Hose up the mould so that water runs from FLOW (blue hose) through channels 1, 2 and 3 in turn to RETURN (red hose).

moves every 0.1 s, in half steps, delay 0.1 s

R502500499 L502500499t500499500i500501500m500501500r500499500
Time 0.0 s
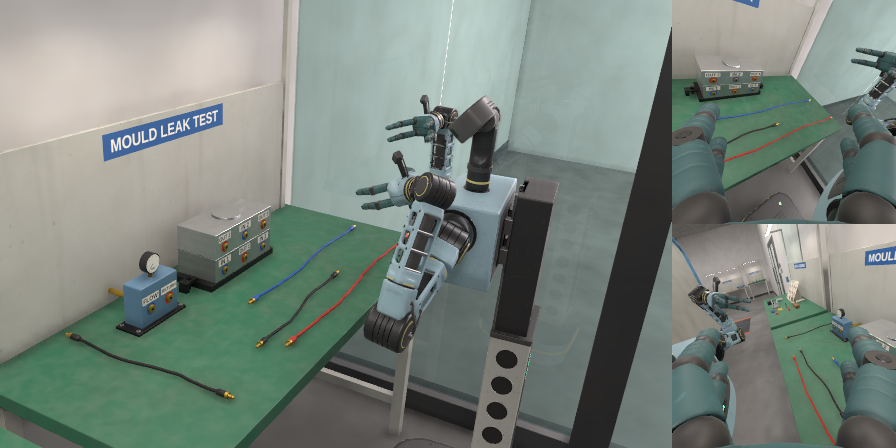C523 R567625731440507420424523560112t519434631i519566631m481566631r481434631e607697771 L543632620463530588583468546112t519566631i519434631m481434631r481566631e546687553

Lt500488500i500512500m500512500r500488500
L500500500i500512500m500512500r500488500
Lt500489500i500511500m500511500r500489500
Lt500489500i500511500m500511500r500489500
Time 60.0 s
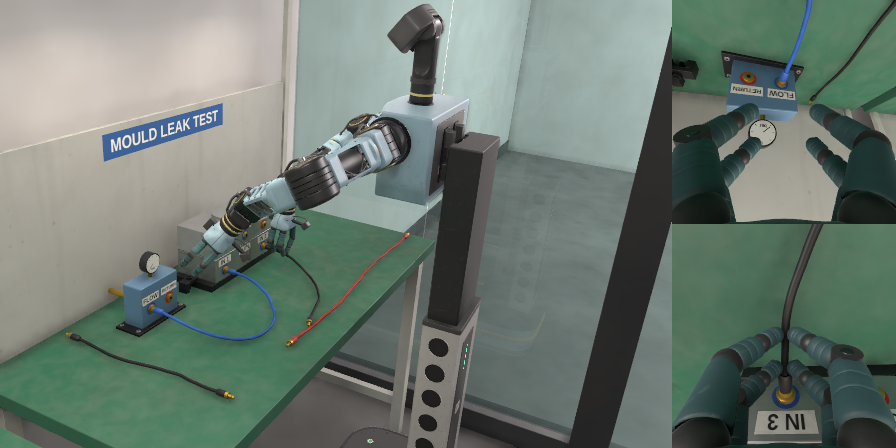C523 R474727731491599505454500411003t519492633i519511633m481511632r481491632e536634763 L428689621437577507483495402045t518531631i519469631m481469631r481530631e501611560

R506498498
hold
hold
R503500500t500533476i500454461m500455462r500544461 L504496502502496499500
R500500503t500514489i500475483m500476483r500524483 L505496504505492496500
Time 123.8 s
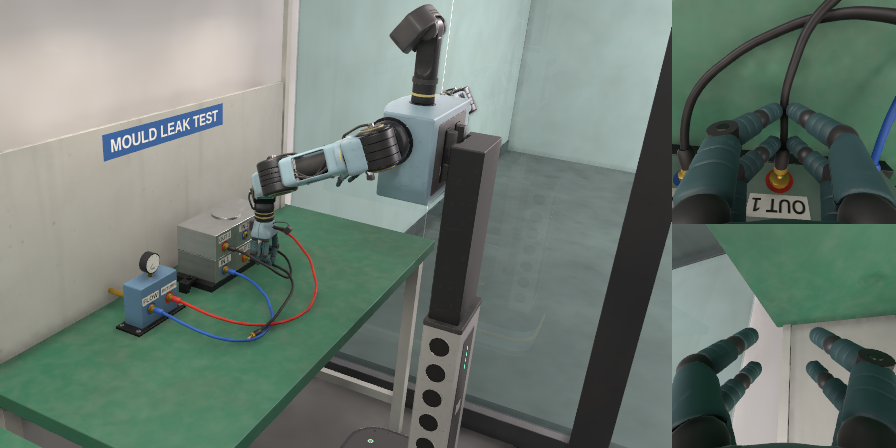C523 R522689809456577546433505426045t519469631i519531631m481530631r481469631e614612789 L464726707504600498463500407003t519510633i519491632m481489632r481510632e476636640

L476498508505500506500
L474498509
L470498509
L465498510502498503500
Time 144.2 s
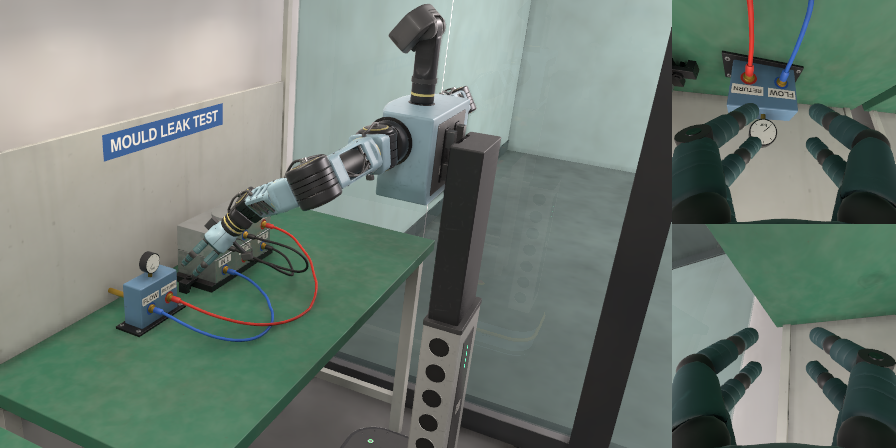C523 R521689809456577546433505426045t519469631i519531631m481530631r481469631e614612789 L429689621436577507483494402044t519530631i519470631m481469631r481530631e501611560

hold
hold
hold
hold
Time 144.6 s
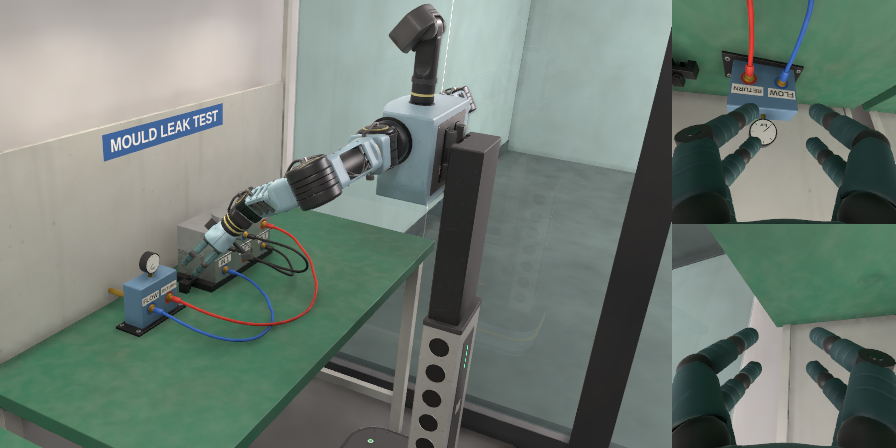C523 R522689809456577546433505426045t519469631i519531631m481530631r481469631e614612789 L429689621436577507483494402044t519530631i519470631m481469631r481530631e501611560

hold
hold
hold
hold
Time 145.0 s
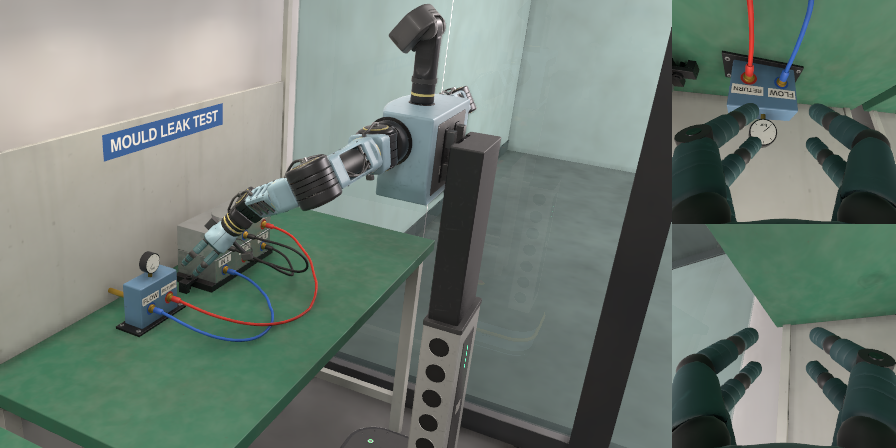C523 R522689809456577546433505426045t519469631i519531631m481530631r481469631e614612789 L429689621436577507483494402044t519530631i519470631m481469631r481530631e501611560

done
